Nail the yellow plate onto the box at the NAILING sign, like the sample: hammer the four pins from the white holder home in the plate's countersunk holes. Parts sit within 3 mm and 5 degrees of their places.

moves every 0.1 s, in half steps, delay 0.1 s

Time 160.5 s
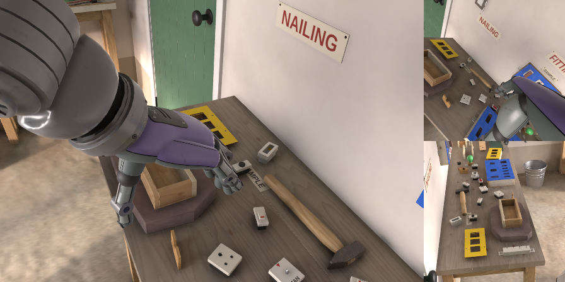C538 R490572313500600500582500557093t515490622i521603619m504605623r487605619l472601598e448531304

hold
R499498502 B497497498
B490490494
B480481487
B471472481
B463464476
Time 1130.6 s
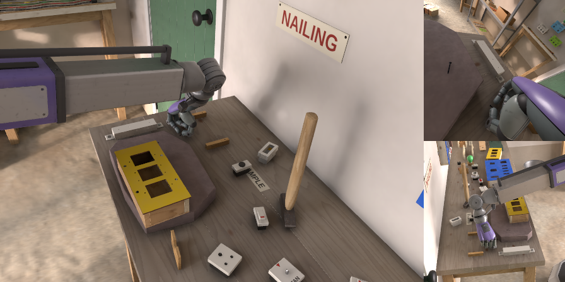C538 R483652446511599490425515564000t518536604i519560604m507537586r492531578l482532570e481593421

hold
hold
R498498496
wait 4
R500498500
hold
hold
Ri500501500
hold
hold
R499500497
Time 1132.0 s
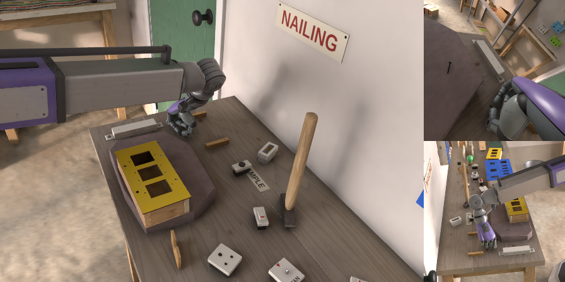C538 R483652446511599490425515564000t518536604i519560604m507537587r492531578l482532570e481593421

R499502497
R499506497
R499508497
Ri499501501
hold
Ri499502503
hold
Ri499503504
hold
R501502496i499504504
hold
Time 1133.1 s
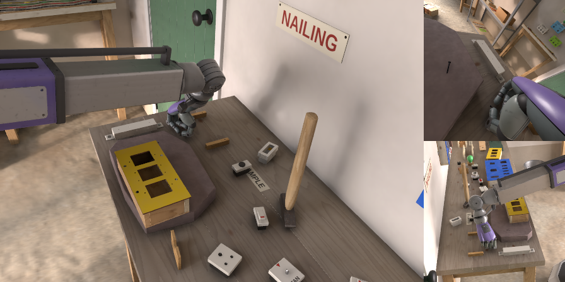C538 R483653446511599490425515565000t518536604i519559603m507537587r492531578l482532570e481594422

Ri499504504
hold
R502502497i499505504
hold
Ri498505504
R499502497
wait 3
Rt500501499i500499500
Rt500504498i501496498m500499499r500500498l500500499
Rt500506497i501494497m500498496r500499496l501499496
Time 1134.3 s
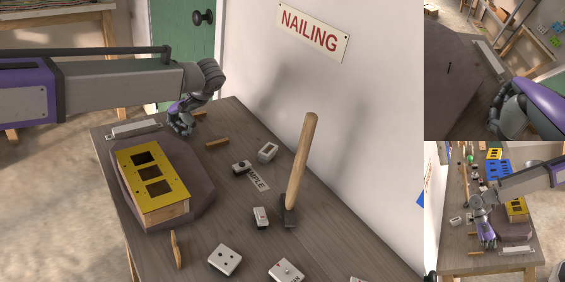C538 R483652446511599490425515564000t518536604i519559604m507537586r492531578l482532570e481594421

Rt500507497i501494496m500498496
Rt500499501i500502501m500501502r500500501l500500502
Rm500501503l500501502
R499500497t500497502
Ri499502501l500501502
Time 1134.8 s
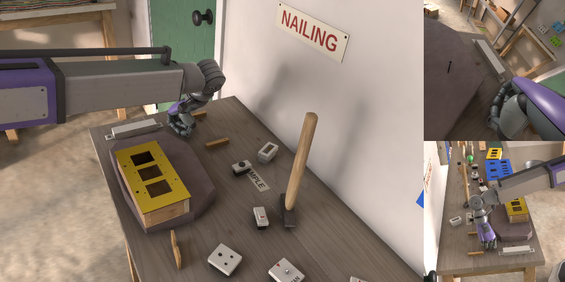C538 R483653446511599490425515564000t518539603i520557603m507536586r492531578l482532569e481594421

Rt500499501
hold
Rt500498502i499502502l500500501
hold
Ri499503502
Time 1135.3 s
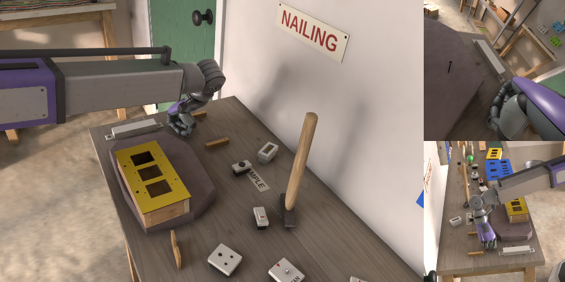C538 R483653446511599490425515564000t517538603i519557603m507536586r492531578l482533570e481594421

hold
hold
Ri499503502
hold
Ri499504502
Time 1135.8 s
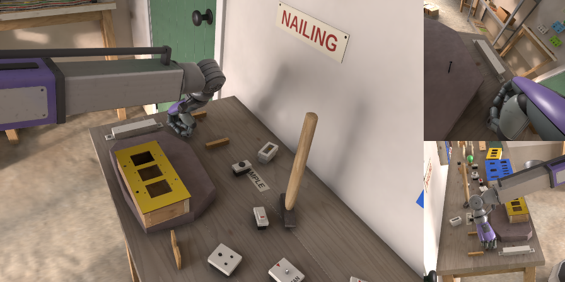C538 R483653446511599490425515564000t517537604i519557603m507536586r492531578l482533570e481594421

hold
hold
Rt500500501i499504503
Rt501500500i500498500
Rt501500500i500496500
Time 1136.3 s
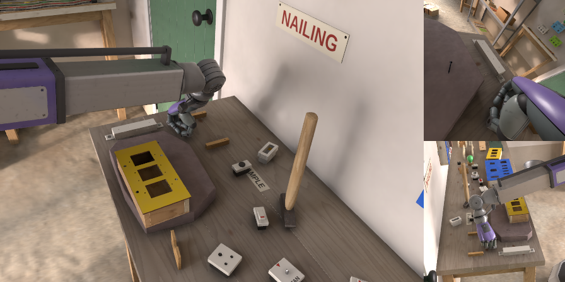C538 R483653446511599490425515564000t517537604i519557603m507536586r492531578l482533570e481594421

Rt500500499
Rt500501500i500499500
Rt500504499i500498499m500500499r500500498l501500499
R501502498t500507497i501496497m500498496r500499496l501499496
Rt500507497i501495497l502499496
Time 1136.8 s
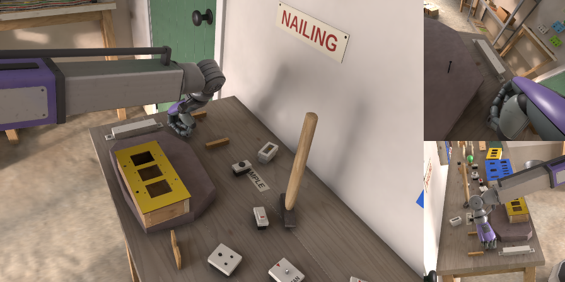C538 R483653446511599490425515564000t518540603i520553602m507536586r492531578l482532570e481594421

Rm500498496r500499496l502499496
Rt500500501i500499500m500498496r500499496l502499496
Rt500500501m500498496r500499496l501499496
R499502497i500500499m500499496r500499496
R499502497i500500499m500500498r500500497l500500499
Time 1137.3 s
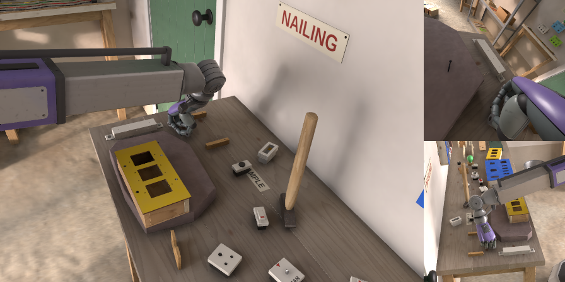C538 R483653446511599490425515564000t517542602i520553602m507533579r492529572l484531563e481594421

Rl500501501
Rm500501500
hold
hold
R499498497
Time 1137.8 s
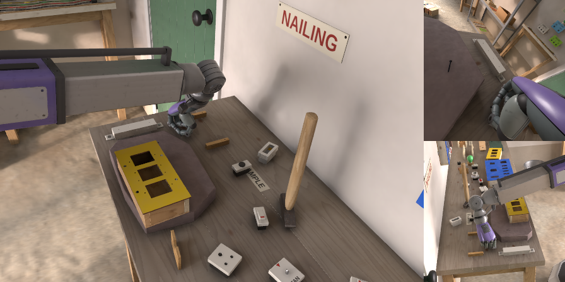C538 R483653446511599490425515564000t517542601i520554602m507533578r492530571l483531562e481594421

R499496497499502497500
hold
R498498499
hold
Ri500498500
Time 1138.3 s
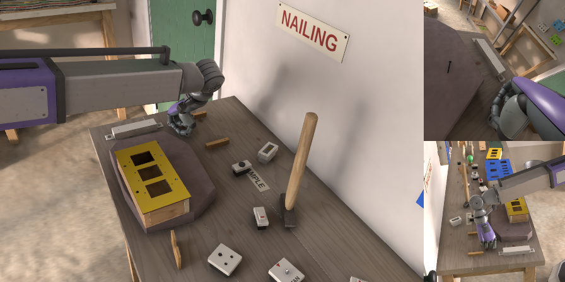C538 R483653446512599489426516565000t517542602i520554602m507533578r492530571l483531562e480594421

hold
hold
hold
hold
R499496497
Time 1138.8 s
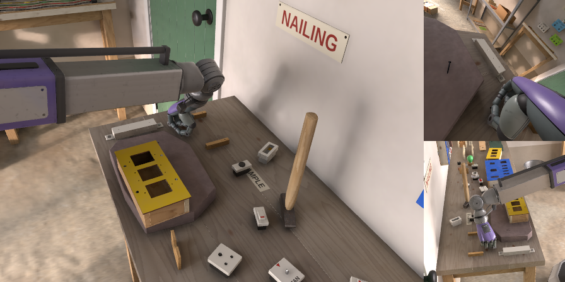C538 R483653446512599489426516565000t517541602i520553603m507533578r492530571l483531562e480594421

R499492497502498501500
R499488497
R499488497
R499492497499500502500
hold
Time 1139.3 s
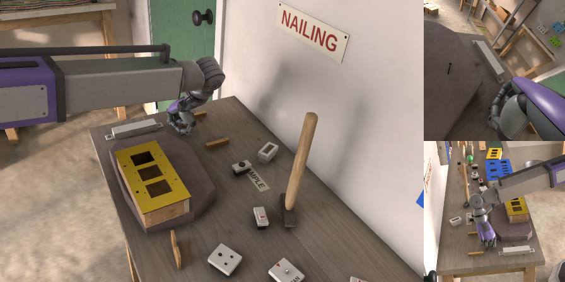C538 R483651446512599490425516564000t517541603i520553603m507533578r492530571l483531562e481593421

hold
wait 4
R499492497i500499499m500500501r500500499l500500502
R499488497501500498500t501498500i500502500m500501503r499501502
R499484497t500495501i499506501r499501506
R498486499t500494503i499506502m500501503r499502506l499500502
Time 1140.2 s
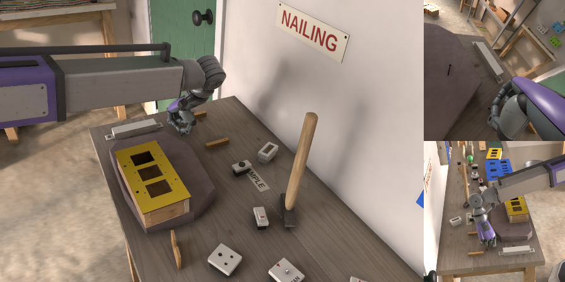C538 R483650446512599490425516564000t517541603i520554603m507534579r492530572l483531563e481592421

Rt500496501m499501503r500501503l499500502
Rm499501503r500501502l499501506
R501496498i500501500m500501503
Rm500501503
Rm500501503
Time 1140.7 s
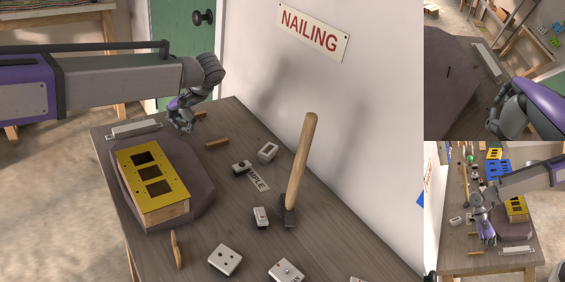C538 R483649446512599490425516564000t518536604i519560604m506535584r491531578l482532569e481590421

hold
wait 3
R498500496500494500500
R499504494502486501500
R499508494502478501500
R500512493502472501500
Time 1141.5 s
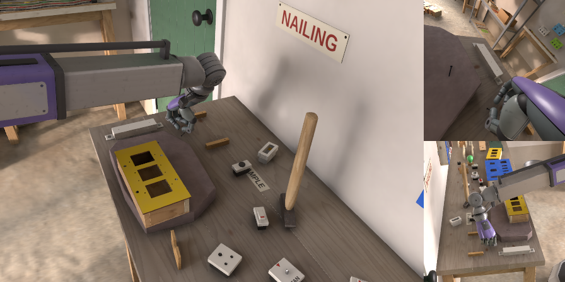C538 R483649446512599491422515561000t518536604i519560604m506536586r491532578l482532570e481591422

R498510492500472500500
R499508494500478500500
R498502496
R499500497
hold
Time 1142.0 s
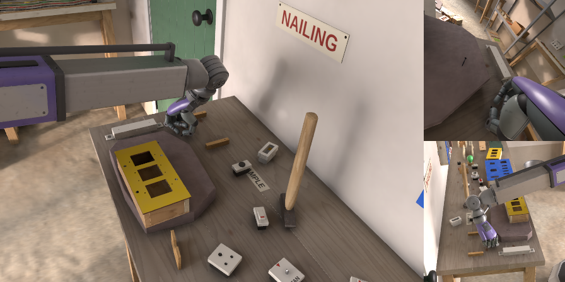C538 R483652445513599494412515546000t518536604i519560604m506536586r491532578l482532570e483593424

hold
hold
hold
R498498496
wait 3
R498500499
R498502499
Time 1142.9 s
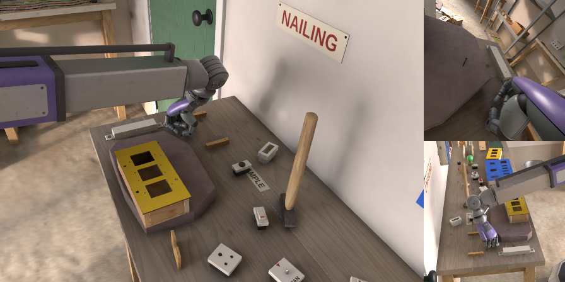C538 R483652445513599494412515546000t518536604i519560604m506536586r491532578l482532570e483593424

R498504499
R499504497
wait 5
Ri499501502
hold
Ri499502502
R501502498i499502502
hold
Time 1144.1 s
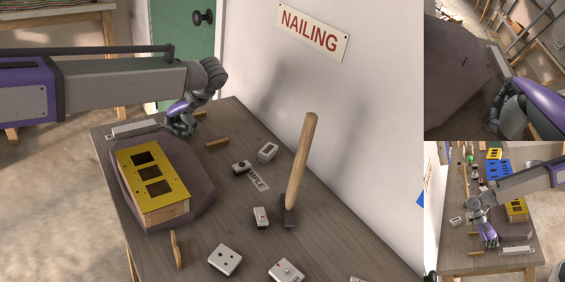C538 R483652445513599494412515546000t518536604i519559604m506536586r491532578l482532570e483594424

hold
Rt500502500i500501501
Rt500503499i500498499m500500499r500499499l501500500
Rt500506497i501494497m500499496r500499496l501500497
Rt501509495i502492495m500498496l502499496
Ri501493497m500498496r500499496
R499498497t499497503i499504503m500501503r500500502l500501502
R499500497m500501503l500500502
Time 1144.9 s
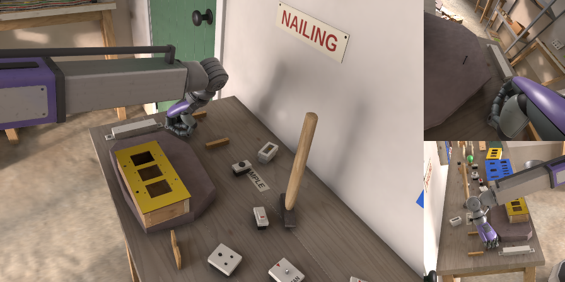C538 R483653445513599493412515546000t518543601i520554601m506534582r491531575l483531566e483594424

R499502497
Rt500496503m500501502l500501502
Rl500501502
R499502497i499503502
Rt500497502l500501502
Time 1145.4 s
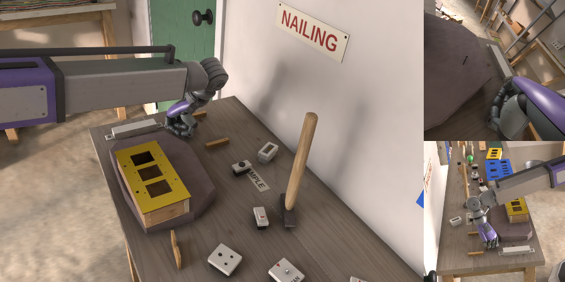C538 R483653445513599494412515546000t517539603i519556602m507536586r491531578l482532569e483594424

Rt500497503
Rt500499502i499504503
Rt501500500l500500501
hold
Rt501500500i499505504
Rt500501500
hold
Ri499506504
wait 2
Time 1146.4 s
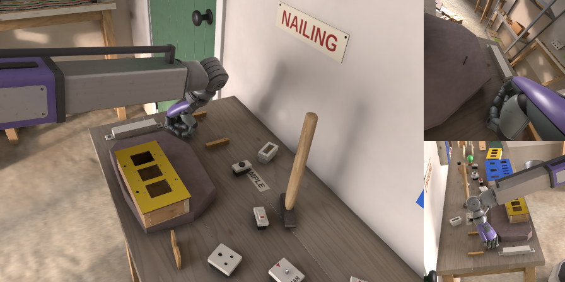C538 R483653445513599494412515546000t518538604i519556603m507536587r491531579l482532570e483594424

Rt500503500i500499501
Rt499505500i500497500
R499502497i500496500
Rt500503500
hold
Rt501498499i500499499
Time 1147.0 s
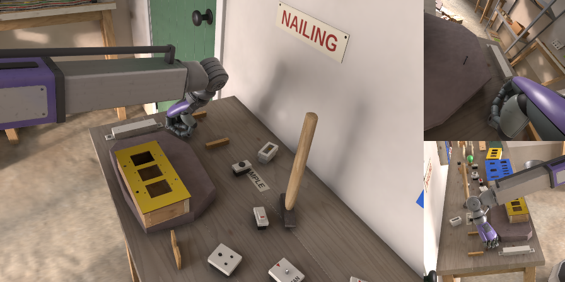C538 R483653445513599494412515546000t517542604i520553603m507536587r491531579l482532570e483594424

Rt501500498i501497498m500499497r500499497l501500498
Rm500498496r500499496l501499496
Rt500502499m500498496r500499496
R499500497m500498496r500499496l501499496
R499502497m500498496r500499496l501499496
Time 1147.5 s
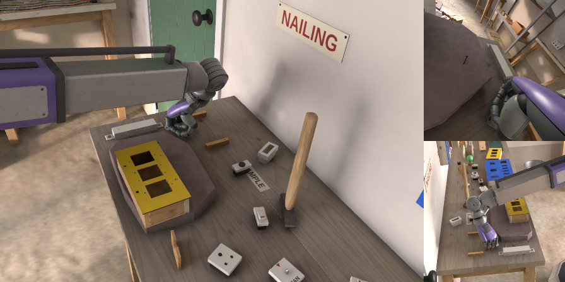C538 R483653445513599493412515546000t518541603i520552602m507535583r491530576l482531567e483594424

Rm500499496r500499496l501500497
Ri500498499m500499496r500499496l501500497
Rm500499496r500499496
Rm500500497l501500498
Rr500500497
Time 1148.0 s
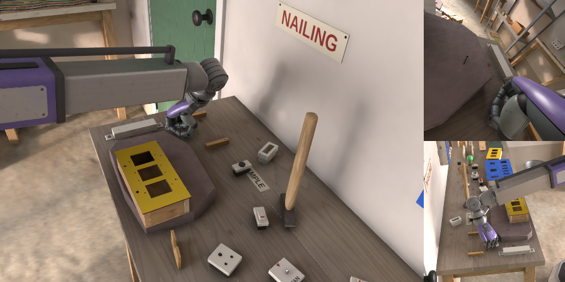C538 R483653445513599494412515546000t517541602i520552601m507532577r492529570l483531561e483595424

Rl500500501
R499498497m500501501r500501499
Rm500501503r500501501l500500503
R501498498499498502500t501503499m500501504r500501502l500501504
hold
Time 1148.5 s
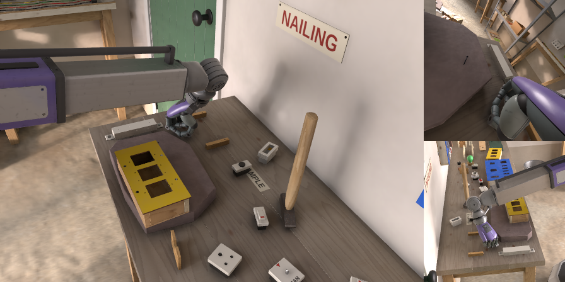C538 R483653445513599493412515546000t517541603i520552602m507534577r492529570l483531562e483594424

Ri500497499
R498498499l501500501
Rr500500499
Rm500500499r500500498l501500500
hold
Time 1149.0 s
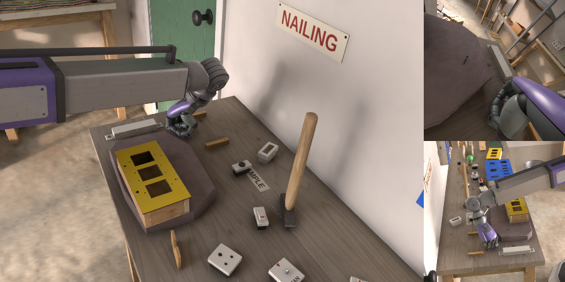C538 R483653445513599493412514545000t518542603i520551602m507534579r492530571l483531564e483594424

hold
R499494497
R499490497501502498500
R499488497
R499490497i501497498
R499492497
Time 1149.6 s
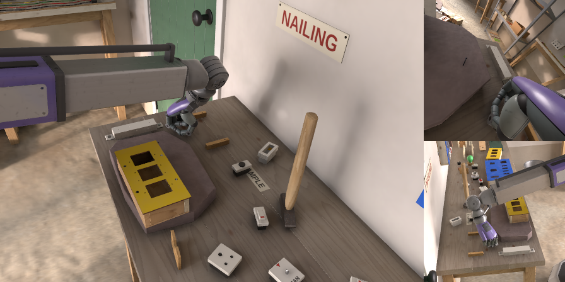C538 R483652445513599493412515546000t518541603i520551602m507534578r492530571l483531563e483593424

hold
Rt501504498
Ri500497497m500500499r500500498l501500500
Rt501505497i500496497m500499498r500500497l501500499
Rt501506497m500499497r500499496l501500498
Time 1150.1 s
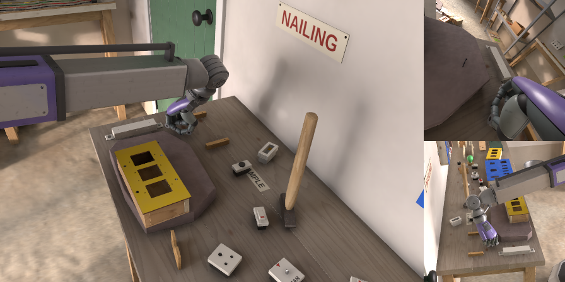C538 R483651445513599493412515546000t517541603i520551602m507534578r492530571l483531563e483593424

Rt501507496i501495496
Rm500500498r499500497
Rt501508496i501494496
Rt501508495
Rt502509495i502493495r500500499
R498496499t502507496i501494496m500500502r500500499l501500502
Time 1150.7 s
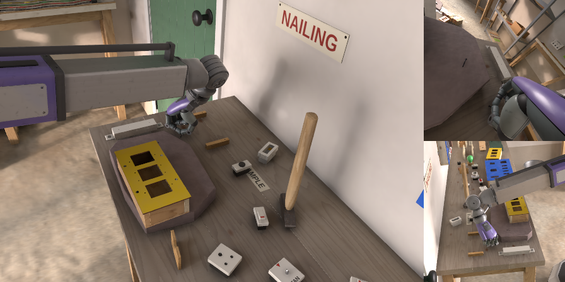C538 R483651445513599493412515546000t517542603i521551601m507533575r492530568l483531561e483593424

R498492499t502502498i500500499m500501506r500500503
R499488497t501495501i499508502m500502506l500501508
R499488497t500493502i499510502m499503506r500500506
R499490497i499508502m499502507r500500505
Rt500497500i499504501r499501503l500501505
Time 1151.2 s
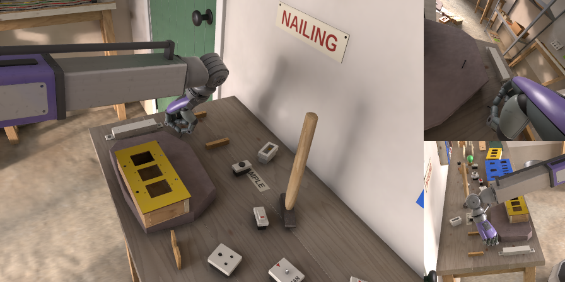C538 R483650445513599493412515546000t518538604i519557603m507535581r492530573l482531566e483591424

Rr499501502l500501502
Rr499501502l500501502
Rr500501501
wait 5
R498502496500496500500
R497506493502492501500
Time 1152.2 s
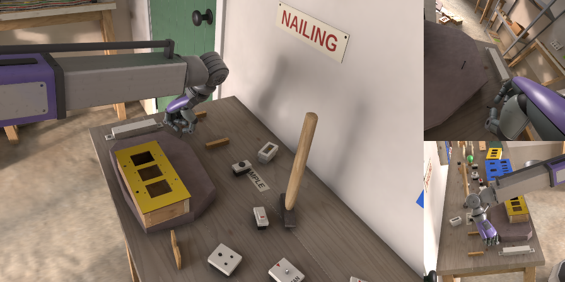C538 R483649445513599493412515546000t518535604i519561604m506536586r491531578l482532570e483591424

R496510492502490501500
R497510491502492501500
hold
hold
hold
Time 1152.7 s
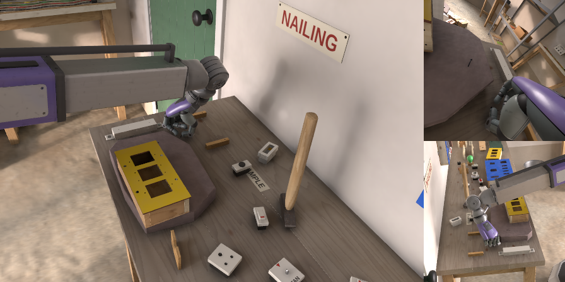C538 R483652444513599495410514541000t518535604i519561604m506536586r491531578l482532570e483593423

hold
hold
R498502499
R498504499
R499504497
R499502497
R499502497
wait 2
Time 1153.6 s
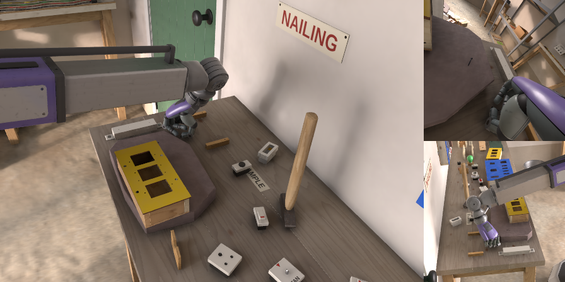C538 R483653444513599495410514541000t518535604i519560603m506536586r491531578l482532570e483594424

Ri500501502
hold
R501502498
Ri499501502
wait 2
Rt500503500i500499501
R502502497t500503499i500499500r500500499
Rt500507496i501495497m500499496r500499496l501499497
Rt501510494i502492495m501498496l502499496
Rt501508496m501498496r500499496
Rt500497503i499504503m500501503r500501502l500501502
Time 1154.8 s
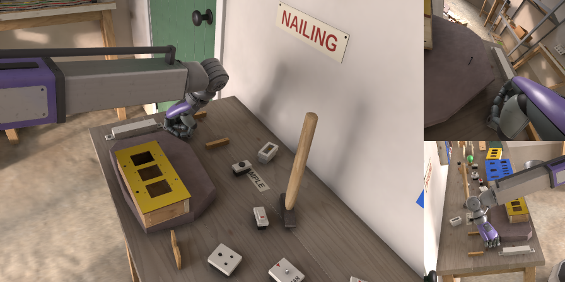C538 R483653444513599495410514541000t518542601i520555601m506535583r492531576l482532568e483595423

R498500499t499495504l500501502
R499502497l500501502
R499504497t500496503l500500502
Rt500496504l500500502
Rt500495504i499503502
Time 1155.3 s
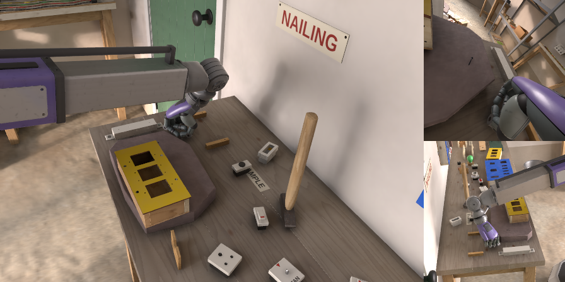C538 R483653444513599495410514541000t517541602i519557602m506536586r492532578l482532569e483594423

hold
R501502498t500495504
Rt500495504i499503502
Ri499503502
Ri499502502
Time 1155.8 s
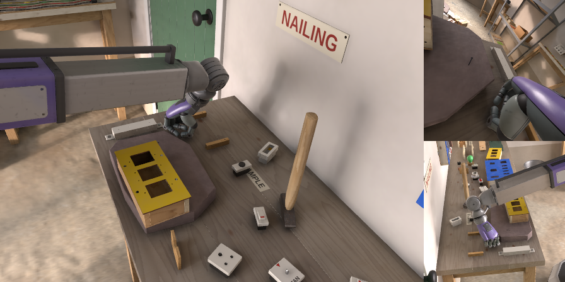C538 R483653444513599495410514541000t517538603i519558603m506536586r492532578l482532570e483594424

R498504499
Rt500500501
R499502497t500501499i499502502
Rt501505497i500499500m500500499r500499498l501500500
Rt501507496i501496498m500498496r500499496l501499496
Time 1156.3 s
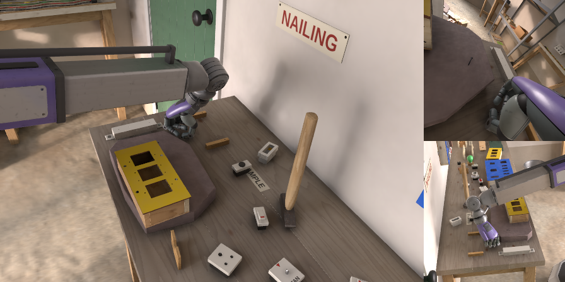C538 R483653444513599495410514541000t517535605i519558603m506536586r492532578l482532570e483594424

Rl502499496
Rt500499501i500502502m500501502r500500501l500501502
R499496497t500497501i499504503m500501503l500501502
Rt500497502
R498498499i499504503m500501501l500501502
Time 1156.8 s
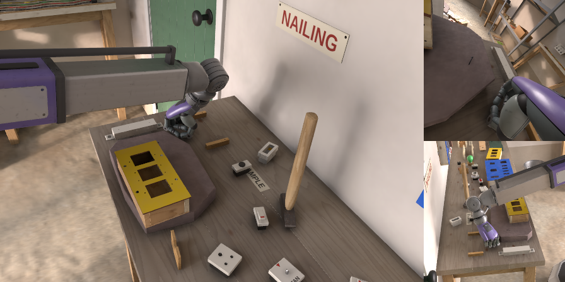C538 R483653444513599495410514541000t518539603i520555602m506535586r492531577l482532569e483594423

Ri499504502
hold
Rt500503500i500499501l500500501
R499502497t499505500i500496500
hold
Rt500503500
Rt500499500
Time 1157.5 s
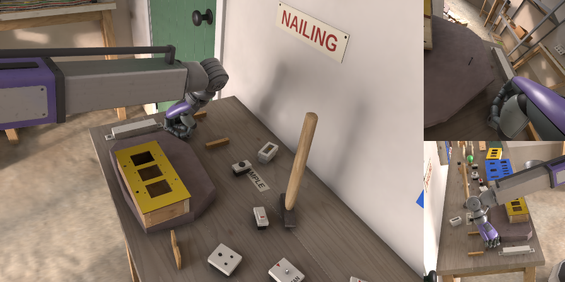C538 R483653444513599495410514541000t517542604i520554603m506536587r492531578l482532570e483594423

R500502500t501499499i501498499m500500499r500500498
Rt501500498i501497498m500498496r500499496l501499497
R501502498l501499496
Rt500502499m500498496r500499496
Rm500498496r500499496l501499496
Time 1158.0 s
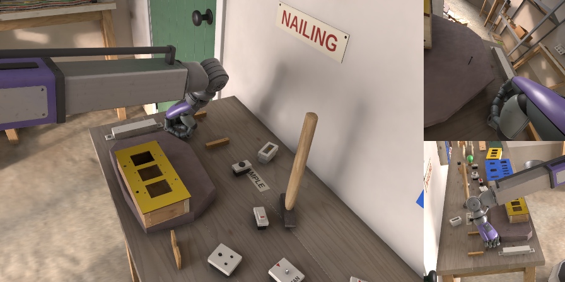C538 R483653444513599495410514541000t518541603i520552602m506535584r492531576l482531568e483595424

R499502497m500498496r500499496l501500496
Rt500501500m500499496r500499496
Rm500500497r500499496l501500498
hold
Rm500500498r500500497
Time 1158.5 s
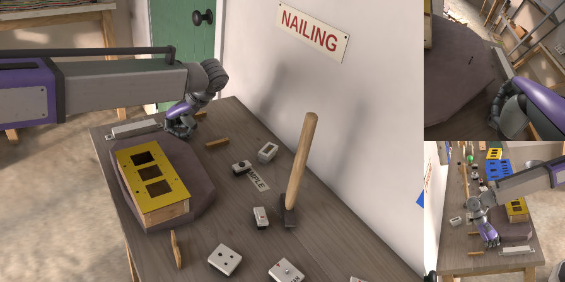C538 R483653444513599495410514541000t518541602i520552601m506533578r492529570l483531562e483595424

hold
hold
R501502498
R502502501
R505500503
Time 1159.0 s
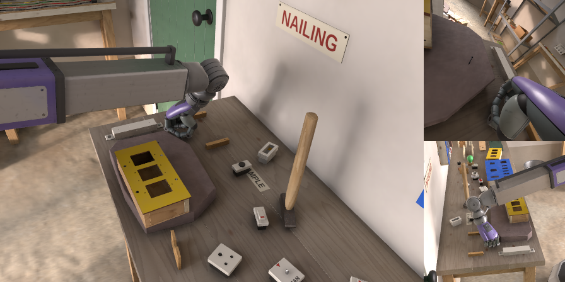C538 R483653444513599495410514541000t518541602i520552601m506533576r492529569l483531561e483595424

R507500507
R507500507
R507500507
R506500506
R506500506
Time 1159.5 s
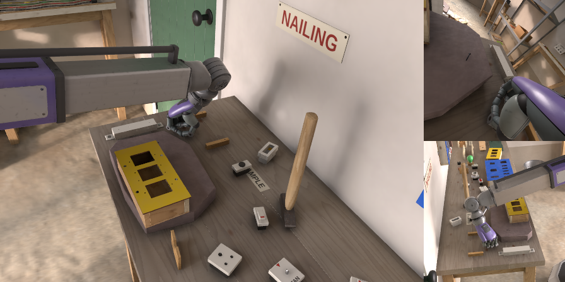C538 R484653446513599495410514541000t518541602i520552601m506533576r492529569l483531561e485595425

R506500506
hold
hold
Rm500500499r499500498
hold
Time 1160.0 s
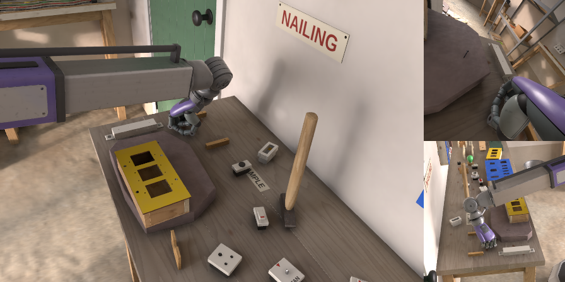C538 R485653447513599495410514541000t518541602i520552601m507533576r492529569l483531561e486595426

hold
R498498499r500500498l501500500
R500496500499500502500
Ri500498499
Rt501502500
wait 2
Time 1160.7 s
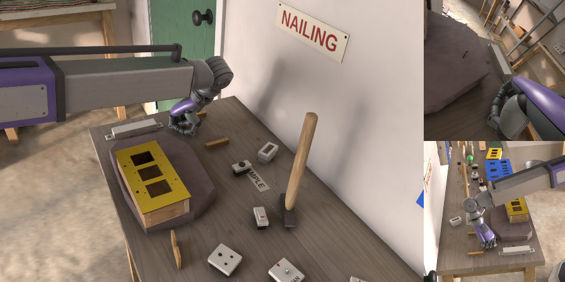C538 R485653447512599494410513541000t518541603i520551601m507533575r492529569l483531561e486595427

R499496497
R499492497501498498500t500502499
R499490497
R498490499
R498494499498500499500
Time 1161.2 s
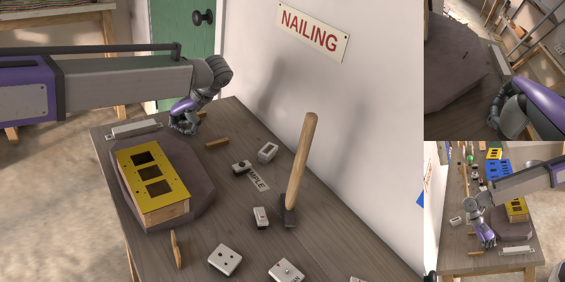C538 R485652447513599495409514540000t518541604i520551602m507533575r492529569l483531561e486594427

hold
R499498497500500500500
hold
hold
hold
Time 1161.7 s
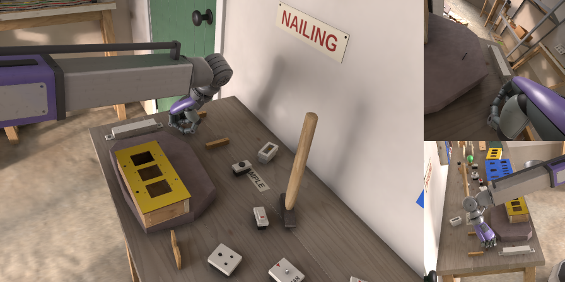C538 R485652447513599494409514540000t517541604i520551602m507533575r492529569l483531561e486593427

Rt500502499i500499500m500500501r500500499l500501502
Rm500500502r500501500
hold
Rm500501502l501500502
Rr499500500
R499494497t500501499i500500499m500501502r499500501
R499488497t501498499i500504500m500501503r499500503l500500504
R499484497t500496500i499507502m500502507r500501503l500500505
R499482497t500495501i498508502m500502507r500502504l500500505
R499486497t500496501r500501503l500500504
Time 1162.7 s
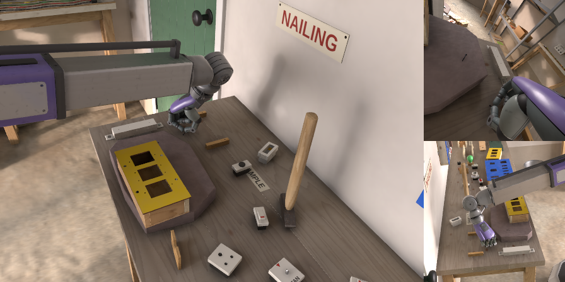C538 R485650447513599494409514540000t518539603i520555602m507535581r491530573l482531565e486592427

Rt500498500i499503501m500501503r500501503l500501502
R498496499l500501502
Rr500500502
Rl500501502
hold
